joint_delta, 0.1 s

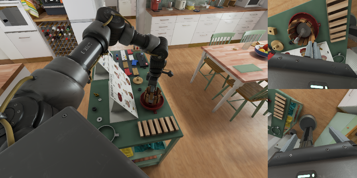R joints 135 38 -84 139 -81 49 -162, 322 -216 494, 0 0 -100, 0 -100 0, 110. L joints 103 27 -125 86 -62 13 -102, 585 271 199, 0 -1 -100, -95 -32 0, 5. Torso joints 919. Base. Head 38 46. Camera 114 50 735, 54 43 -73, 62 -78 0

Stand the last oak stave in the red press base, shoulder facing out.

R499502500501500499500500 L467494497487518475498495 B500500500
